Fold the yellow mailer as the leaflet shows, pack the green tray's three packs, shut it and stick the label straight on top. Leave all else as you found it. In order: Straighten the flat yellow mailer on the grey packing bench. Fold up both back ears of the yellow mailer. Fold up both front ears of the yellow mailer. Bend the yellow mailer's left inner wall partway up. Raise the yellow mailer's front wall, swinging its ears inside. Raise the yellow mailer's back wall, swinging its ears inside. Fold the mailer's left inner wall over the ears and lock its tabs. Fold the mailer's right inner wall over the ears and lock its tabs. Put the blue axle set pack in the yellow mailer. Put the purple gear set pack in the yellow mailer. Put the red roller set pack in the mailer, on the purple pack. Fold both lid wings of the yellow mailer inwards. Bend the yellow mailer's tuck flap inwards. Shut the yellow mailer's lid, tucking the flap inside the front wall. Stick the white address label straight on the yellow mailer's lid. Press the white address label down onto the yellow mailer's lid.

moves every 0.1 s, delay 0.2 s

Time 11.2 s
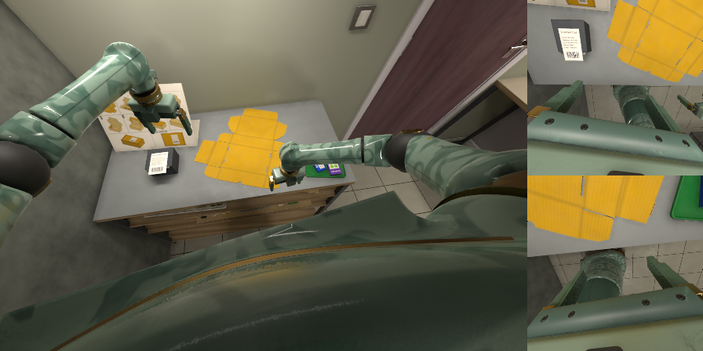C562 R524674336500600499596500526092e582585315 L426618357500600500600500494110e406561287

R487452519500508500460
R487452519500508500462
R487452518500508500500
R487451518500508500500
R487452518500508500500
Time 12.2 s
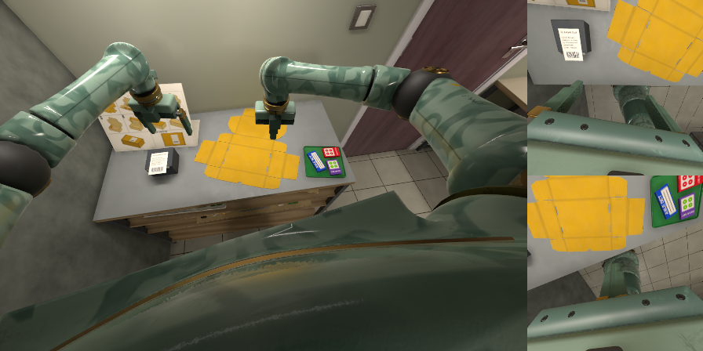C562 R509622357500600500600500497000e577562330 L427618356500600500600500494110e406561287

hold
hold
hold
R501503500 L500502500
R501507500e500502502 L500506500e500507500
R500512500e500506503 L500511500e499514500
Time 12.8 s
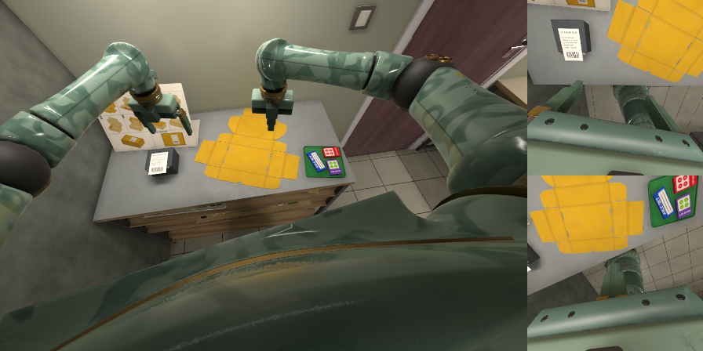C562 R508618359500600500600500494000e575557332 L427618356500600500600500494110e406561287

R500516499e500512503 L500516500e499519500
R500519500e500517502 L500520500e499522500
R500523500e500520502 L500524499e499524500
R500526499e499521502 L500526499e499525500
R500523499e500520502 L500522500e499523501
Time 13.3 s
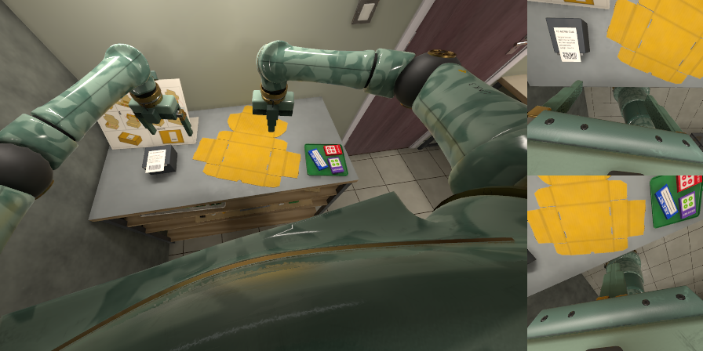C562 R508618358500600500600500495000e575556332 L427619356500600500600500494110e407562287

R500520500e500519503 L500520500e498522501
R500520500e500519503 L500521499e498522501
R500520499e500519503 L500520499e498522501
R500518499e500518503 L500518499e497520501
R500517499e500518503 L500518500e497519501
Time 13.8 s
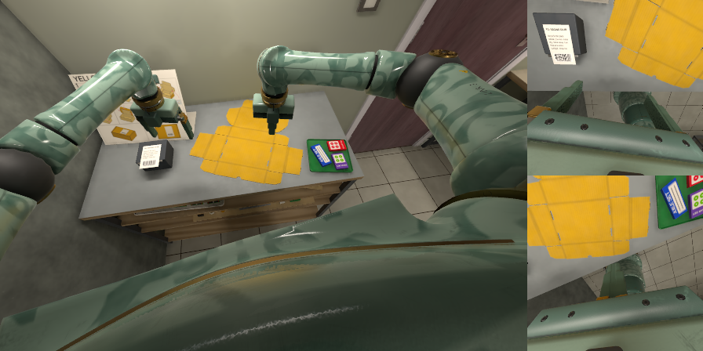C562 R509620357500600500600500494000e576556332 L427621354500600500600500494110e406563285

R501518500499500500500e500518503 L500518500e497520502
R501521500e500519503 L500520500e497521502
R500520500e500519503 L500520499499500499500e497521502
R500518500e501519503 L500519499e496521502
R500519499e501520504 L500519500e496522502
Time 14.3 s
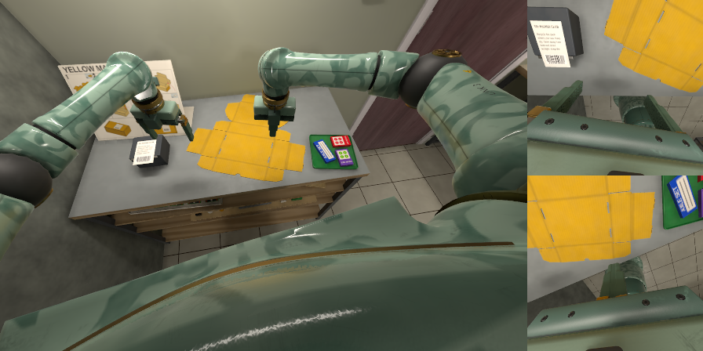C562 R509620355500600499600500494000e577555331 L428621352500600500600500494110e405564284

R500521499e501520504 L500520500e495522502
R500521500e501520504 L500521500e495522501
R500520500e501520504 L500521499e495522501
R500520499e501520504 L501520499e495522502
R500520499e501520505 L500520499e495522502
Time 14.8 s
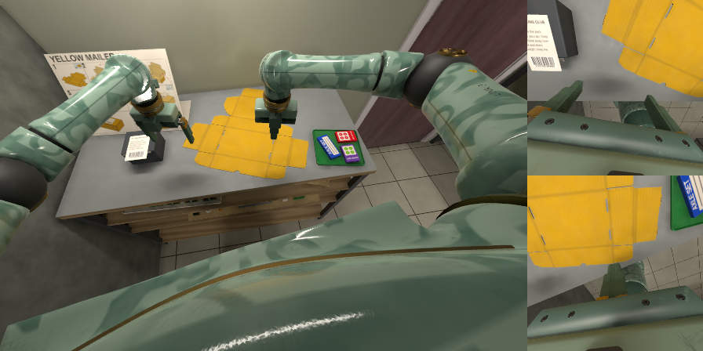C562 R510620352500600499600500494000e578554331 L429620350500600499600500494110e404564282

R500521500e501520505 L500520500e494522502
R500521500e501520505 L500520500e494522502
R501520500e501519505 L500520500e494521502
R501520499e501519505 L500520499e493520502
R500517499e501517506 L500517499e492518503
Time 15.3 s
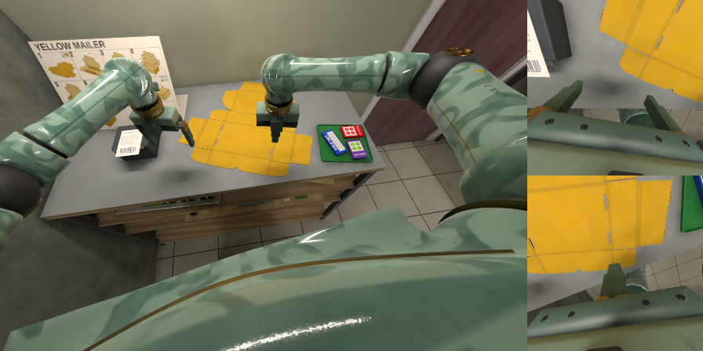C562 R511620349500600499600500494000e580554330 L430620346500600499600500494110e402565280

R500512500e501515506 L500513499e492516503
R500507499501500500500e501509505 L500507500501500500500e494509502
Re500502502
R500500499
hold
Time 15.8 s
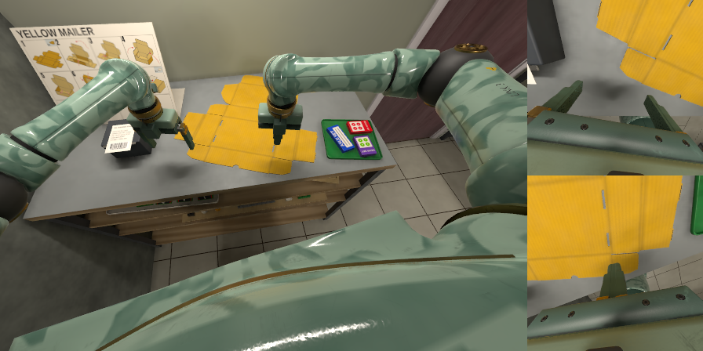C562 R513617345500600500600500495000e582551328 L431618342500600500600500494110e399563277

hold
hold
hold
B502500499
B505500496
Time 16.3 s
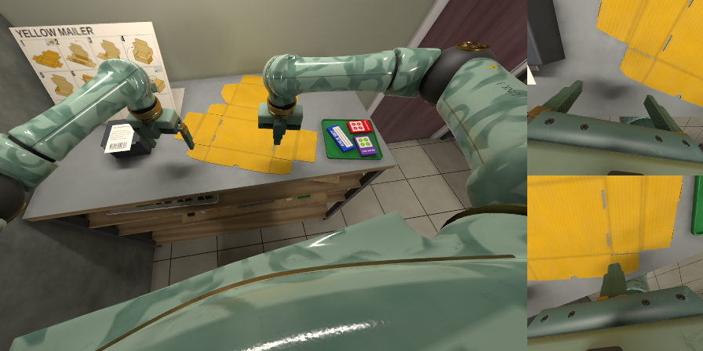C562 R512617345500600500600500494000e582551329 L431618342500600500600500494110e399563277

B509500492
B513500488
B516500486
B518500484
B521500482
